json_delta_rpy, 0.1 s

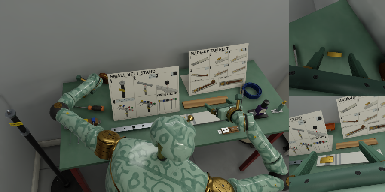R 511 -139 295, 64 58 -50, 66 -75 -2, 110. L 443 650 39, 8 53 -84, 99 -14 0, 62. Base. Camera -253 -62 1188, 57 24 -79, 42 -91 3

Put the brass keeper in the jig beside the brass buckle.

{"left": {"position": {"x": -0.6, "y": 1.2, "z": -2.3}, "rotation": {"roll": -0.7, "pitch": 0.1, "yaw": 1.6}}}
